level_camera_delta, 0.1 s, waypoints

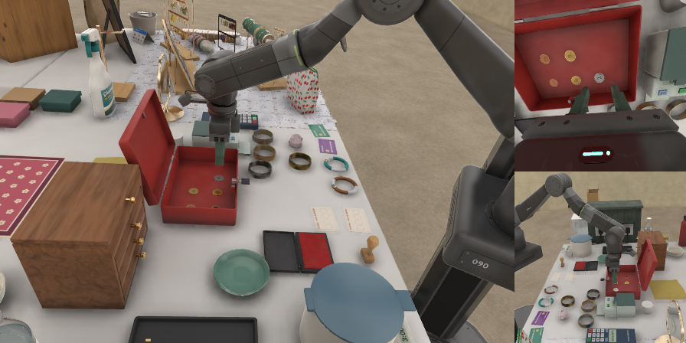R -53 509 756, 0 100 0, 0 0 100, 42. Camera 1347, 5 59 81, 100 -8 0

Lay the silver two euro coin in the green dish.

R500512500500501500500
